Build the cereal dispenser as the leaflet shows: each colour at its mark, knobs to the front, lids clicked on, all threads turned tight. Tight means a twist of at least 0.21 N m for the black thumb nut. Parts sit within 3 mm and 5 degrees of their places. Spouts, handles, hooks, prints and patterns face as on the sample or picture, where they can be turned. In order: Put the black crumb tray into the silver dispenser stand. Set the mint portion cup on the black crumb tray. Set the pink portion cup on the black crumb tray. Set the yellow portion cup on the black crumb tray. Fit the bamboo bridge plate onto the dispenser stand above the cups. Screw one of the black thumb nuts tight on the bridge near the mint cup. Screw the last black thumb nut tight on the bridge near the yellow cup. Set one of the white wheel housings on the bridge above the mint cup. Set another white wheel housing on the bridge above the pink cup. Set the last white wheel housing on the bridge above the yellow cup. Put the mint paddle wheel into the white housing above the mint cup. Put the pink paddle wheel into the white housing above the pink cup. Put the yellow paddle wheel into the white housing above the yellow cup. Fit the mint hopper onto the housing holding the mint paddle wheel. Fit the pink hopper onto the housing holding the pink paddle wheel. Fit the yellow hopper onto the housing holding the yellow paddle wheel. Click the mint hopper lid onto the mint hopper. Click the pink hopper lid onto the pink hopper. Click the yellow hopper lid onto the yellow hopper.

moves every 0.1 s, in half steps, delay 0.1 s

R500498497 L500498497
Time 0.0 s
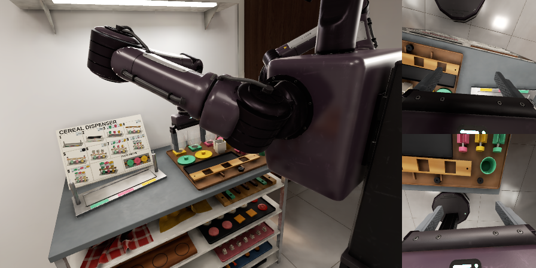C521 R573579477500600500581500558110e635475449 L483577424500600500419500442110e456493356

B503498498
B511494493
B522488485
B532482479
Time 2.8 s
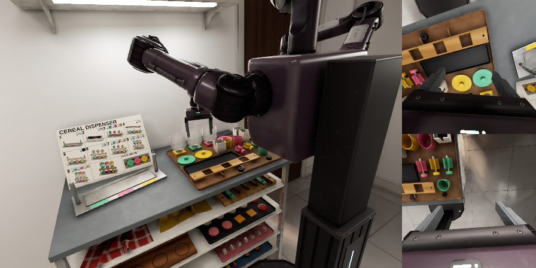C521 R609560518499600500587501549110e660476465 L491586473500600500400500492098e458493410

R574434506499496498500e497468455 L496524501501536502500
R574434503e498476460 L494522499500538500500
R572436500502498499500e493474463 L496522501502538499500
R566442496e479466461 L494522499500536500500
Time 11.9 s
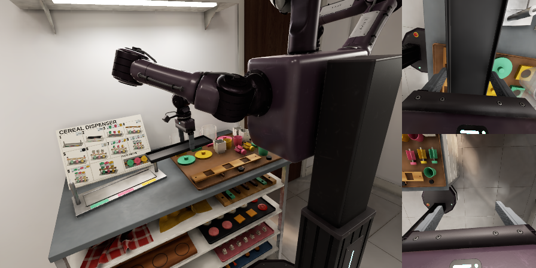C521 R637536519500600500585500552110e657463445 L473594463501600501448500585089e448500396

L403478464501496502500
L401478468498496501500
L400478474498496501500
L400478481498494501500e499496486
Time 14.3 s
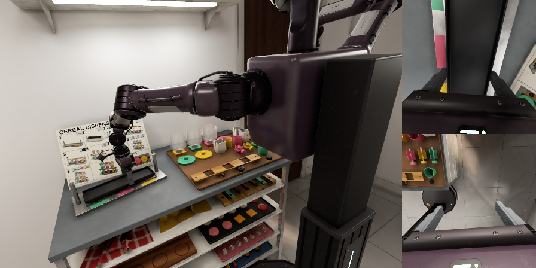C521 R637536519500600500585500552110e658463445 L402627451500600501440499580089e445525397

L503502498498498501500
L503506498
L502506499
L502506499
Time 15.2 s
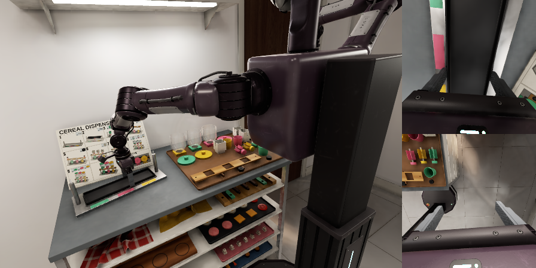C521 R637536519500600500585500552110e658463445 L402630451500600500439499579089e445527398

L500502497500500500511
hold
hold
hold
hold
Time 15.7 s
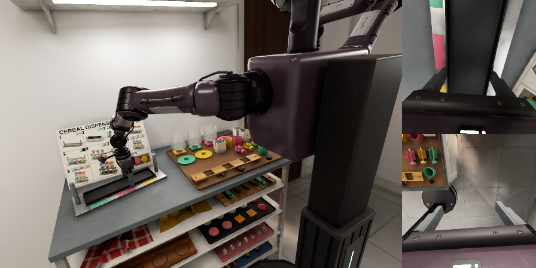C521 R637536519500600500585500552110e658463445 L402630451500600500439499580093e445527399

L502498499
L503490498
L503478498
L510464497500504500468
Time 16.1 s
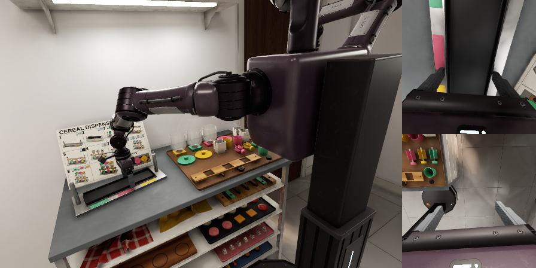C521 R637536519500600500585500552110e658463445 L402630451500600500439500580100e445527398

L528454494498510501500
L553456491498518501500
L581466489498524504500
L597476487496530505500
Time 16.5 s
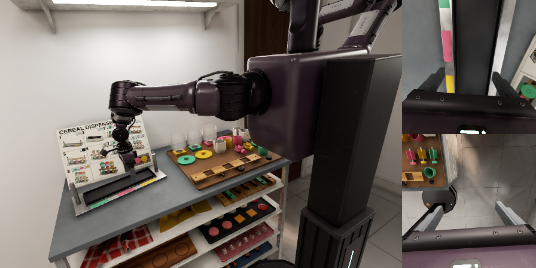C521 R637536519500600500585500552110e658463445 L408621451499600500446500584092e443521391

L602484488498534504500e497484468
L602492488498534504500e500484483
L601496489496534505500
L596496490496536505500
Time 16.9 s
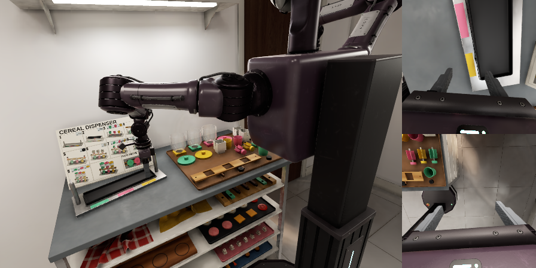C521 R637536519500600500585500552110e657463445 L430618448494600499467499595068e442517382

L592494490499536506500
L589494490501536504500
L587496491501534504500
L584496493499534506500
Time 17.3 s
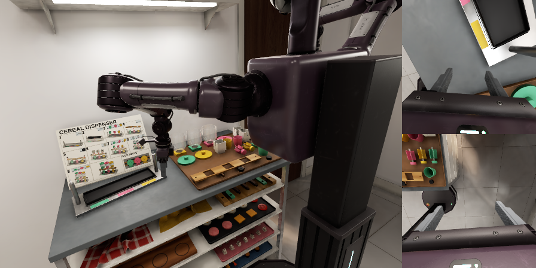C521 R637536519500600500585500552110e657463445 L450617446489599500495499600068e442516381

L582496497499536506500
L580496501501536504500e508488541
L580496504502536506500
L579496507502534506500
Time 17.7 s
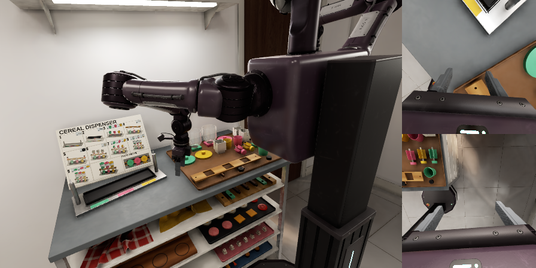C521 R637536519500600500585500552110e657463445 L468616446485599504522500598068e443514388

L579496510501534504500
L577494514504536505500
L576496516504536505500
L575496518504536505500e534492571
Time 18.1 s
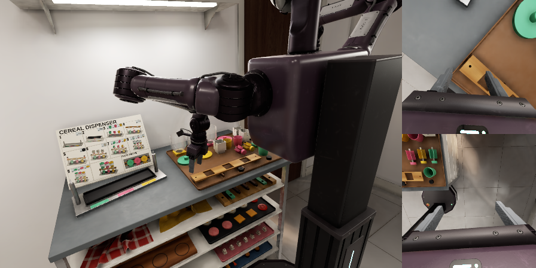C521 R637536519500600500585500552110e657463445 L485615448482598510547500588068e447513401

L574494520504536505500
L575494525504534505500
L574496528505534504500
L572496532505536504500
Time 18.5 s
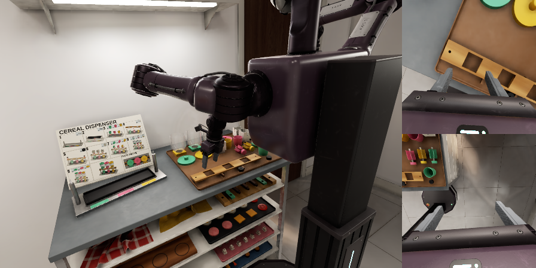C521 R637536519500600500585500552110e657463445 L502614453482597517569500572068e455512417

L572496534505536504500
L573494536504536502500e548494549
L573494539506534501500
L570494543507534503500
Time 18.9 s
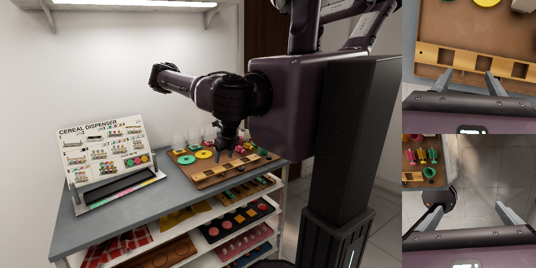C521 R637536519500600500585500552110e657463445 L519614461485596524586500551068e466512429

L570496546507536503500
L571494550506536501500
L572494554507536500500
L573494556507536500500e550500528
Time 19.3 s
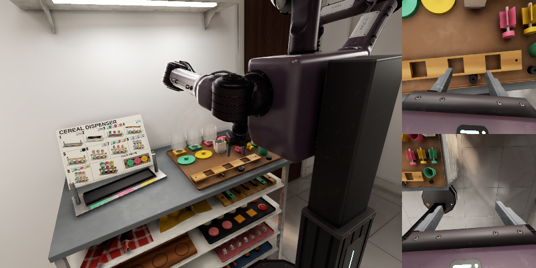C521 R637536519500600500585500552110e657463445 L535613472491594532597500526068e477512438

L577494558507536500500e552500527
L579492561507534500500e552500524
L580492563507534500500
L583494563507534500500
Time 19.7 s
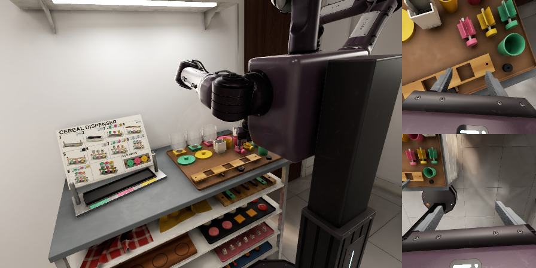C521 R637536519500600500585500552110e657463445 L552612485500593537600500499068e488512443

L583496563506532498500
L578504560505528496500
L572512554504522499500
L554518540504514499500e547532510
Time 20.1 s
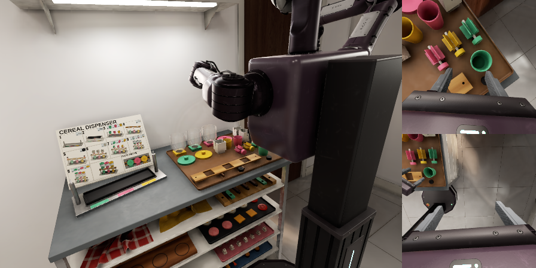C521 R637536519500600500585500552110e657463445 L570612500510591540597500475068e501515448

L530522520e524538505
L509518506e511530505
hold
hold
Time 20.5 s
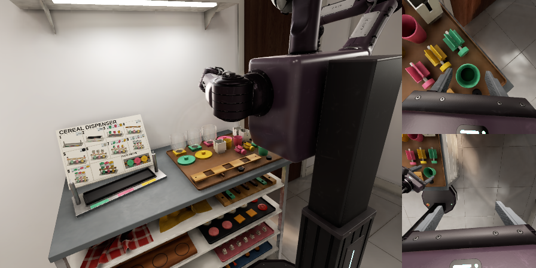C521 R637536519500600500585500552110e657463445 L578616506513591540595501469068e508521449

hold
L499498498
L499504498
L499512498e500520503
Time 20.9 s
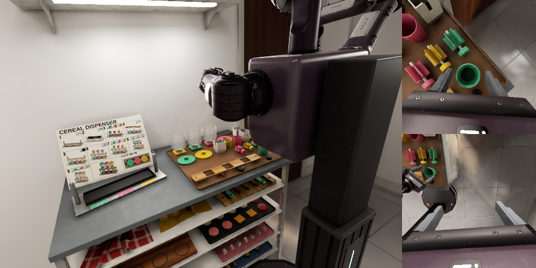C521 R637536519500600500585500552110e657463445 L578616506513590541595500469068e508521449

L499524498e498532501
L498534497e502540499
L498536497e502536499
L500528497e506530498
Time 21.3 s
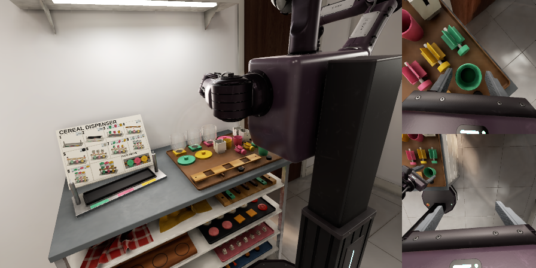C521 R637536519500600500585500552110e657463445 L578622506513590541595500469068e507527449

L500516497e502518499
Le502512499
L498500497
hold
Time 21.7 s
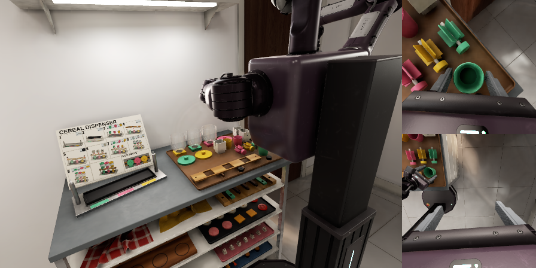C521 R637536519500600500585500552110e657463445 L578626506513590541595500469068e507532449

L498500497500500500483
hold
hold
hold
hold
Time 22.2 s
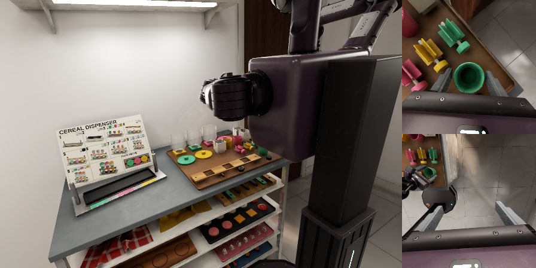C521 R637536519500600500585500552110e657463445 L578626506513590541595500469063e507532449

hold
hold
L500498497500500500495
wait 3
L499484498
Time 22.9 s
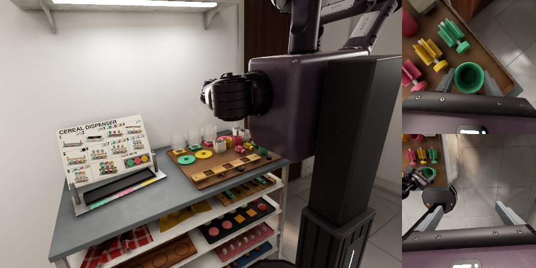C521 R637536519500600500585500552110e657463445 L578626506513591540595500469056e507532449

L495468496
L484448492500494500500
L468434486500490500500
L438440476500486500500
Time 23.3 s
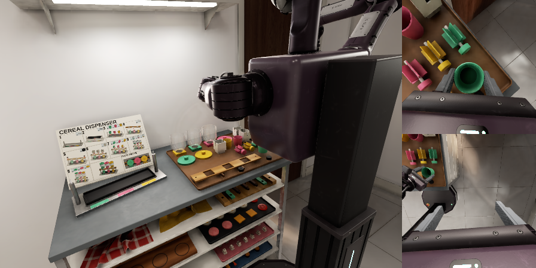C521 R637536519500600500585500552110e657463445 L577620506512590541596500471056e505528449

L414454466500482500500
L401468463500480500500
L397480461500478500500e424480471
L397490461500478500500e427486467
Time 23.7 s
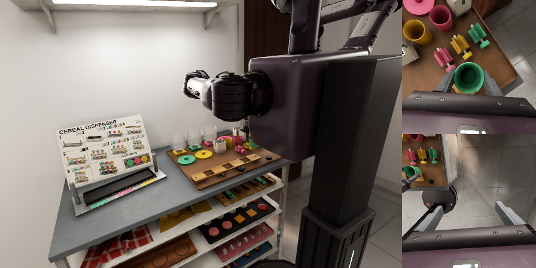C521 R637536519500600500585500552110e657463445 L560609500507590542599500483056e489522445

L397496461498478501500e429492460
L397500461498476501500e434492456
L396502459500474500500
L396502459500474500500
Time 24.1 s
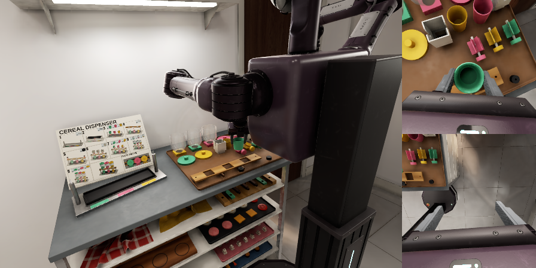C521 R637536519500600500585500552110e657463445 L537608492500591542600500501056e473519436

L395500460500474500500
L395502460500472500500
L397502461500472500500
L397502461498472501500e455492434
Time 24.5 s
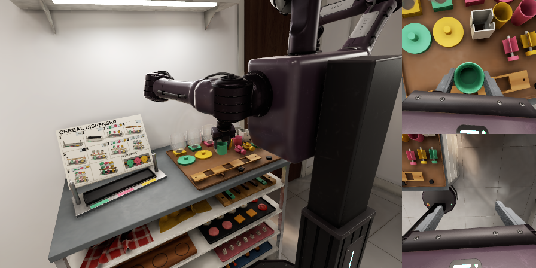C521 R637536519500600500585500552110e657464445 L514609483491590542598499521056e458519422

L396502459498472501500e459490433
L396502459500470500500
L396502459501470502500
L396502459501472502500
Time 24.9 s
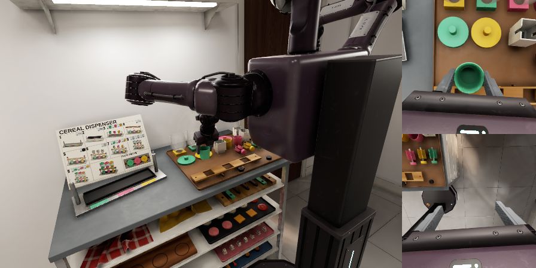C521 R637536519500600500585500552110e657463445 L491609475483591538591500542056e448518406

L398500458500472500500
L398500458500470500500
L396502459500470500500e486502433
L396502459500470500500e491498437
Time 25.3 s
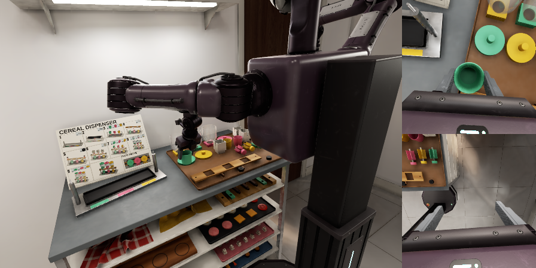C521 R637536519500600500585500552110e657463445 L468610466474591534579500561056e443520389

L399502460500472500500
L398502458500472500500
L398502458498472501500
L399500460501472502500
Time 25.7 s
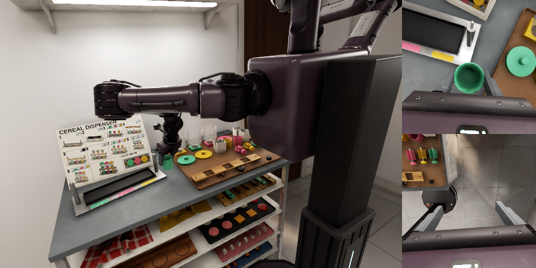C521 R637536519500600500585500552110e657463445 L445611458468591527564499577056e441520374

L401500458501474502500
L401500458500474500500
L399500460500474500500
L399500460500476500500e500498490
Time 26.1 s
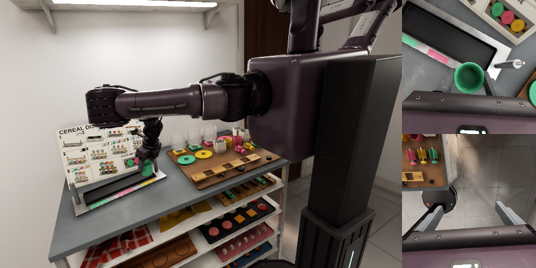C521 R637536519500600500585500552110e657463445 L423611449463591520547500588056e442522365

L401502458498478501500e500496497
L399500460500478503500e500498503
L401500458501478502500
L402502460501480502500
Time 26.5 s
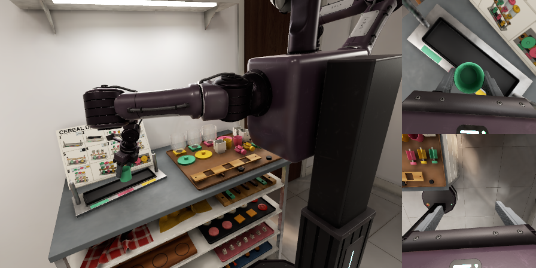C521 R637535519500600500585500552110e657463445 L400612440460591513530500595056e442521363

L405506460500482500500
L411514463500484500500
L423520469501488502500
L450522479500494503500
